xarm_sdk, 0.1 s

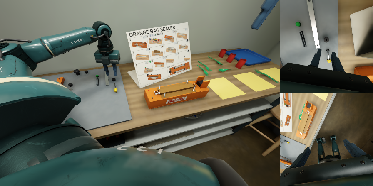R 411 -65 384, 0 0 -100, 0 -100 0, 110. L 408 449 89, 0 0 -100, 51 -86 0, 33. Base. Head 34 46. Camera 96 46 432, 57 39 -72, 57 -82 0
right.set_servo_cartesian([411.4, -65.4, 384.3, -180.0, 0.0, 0.0])
right.set_gripper_position(850)
left.set_servo_cartesian([408.4, 449.0, 89.4, -179.8, 0.2, 30.7])
left.set_gripper_position(256)
base.move(0.0, 0.0, 0.0)
head.move(34.4, 45.8)

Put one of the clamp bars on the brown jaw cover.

right.set_servo_cartesian([411.5, -65.3, 384.3, -180.0, 0.0, 0.0])
left.set_servo_cartesian([417.6, 494.9, 83.0, -179.6, -0.1, 39.6])
base.move(0.1, -0.1, 0.0)
